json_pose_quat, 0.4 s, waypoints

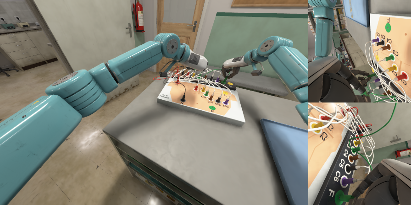R 743 -422 94, 30 -31 -90, 71 70 0, 0, tips 15 36 124, 16 54 126, 6 44 73. L 663 -193 177, 76 -32 -56, 39 92 0, 0, tips 16 -36 125, 16 -57 126, 7 -45 63. Base. Head 0 43. Camera 202 0 389, 73 0 -68, 0 -100 0
{"right": {"position": [0.743, -0.422, 0.094], "rotation": [0.201, 0.378, 0.900, -0.087], "gripper": 0.000, "thumb": [0.015, 0.036, 0.124], "index": [0.016, 0.054, 0.126], "middle": [0.006, 0.044, 0.073]}, "left": {"position": [0.663, -0.193, 0.177], "rotation": [0.460, 0.176, 0.865, -0.093], "gripper": 0.000, "thumb": [0.016, -0.036, 0.125], "index": [0.016, -0.057, 0.126], "middle": [0.007, -0.045, 0.063]}, "base": [0.000, 0.000, 0.000], "head": [0.001, 0.751]}

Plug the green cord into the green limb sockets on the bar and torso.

{"right": {"position": [0.743, -0.423, 0.090], "thumb": [0.015, 0.044, 0.122], "index": [0.018, 0.044, 0.123], "middle": [0.006, 0.044, 0.069]}, "left": {"thumb": [0.016, -0.046, 0.122], "index": [0.018, -0.047, 0.121]}, "head": [0.003, 0.749]}
